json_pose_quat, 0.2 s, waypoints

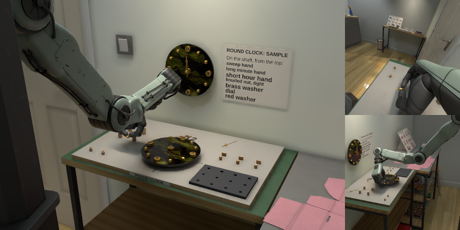R 598 -10 926, -35 11 -93, 34 94 -2, 0, tips 23 41 129, 25 67 131, 8 53 82, -13 49 72. Base. Camera -572 -467 1517, 90 22 -38, 23 -97 -2
{"arm": {"position": [0.598, -0.010, 0.926], "rotation": [0.186, -0.171, -0.967, -0.022], "gripper": 0.000, "thumb": [0.023, 0.041, 0.129], "index": [0.025, 0.067, 0.131], "middle": [0.008, 0.053, 0.082], "ring": [-0.013, 0.049, 0.072]}, "base": [0.000, 0.000, 0.000]}

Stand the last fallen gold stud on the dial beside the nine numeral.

{"arm": {"position": [0.605, -0.022, 0.927], "rotation": [0.123, -0.194, -0.973, 0.005], "gripper": 0.001, "thumb": [0.023, 0.044, 0.128], "index": [0.026, 0.063, 0.129], "middle": [0.008, 0.053, 0.079], "ring": [-0.013, 0.050, 0.070]}}
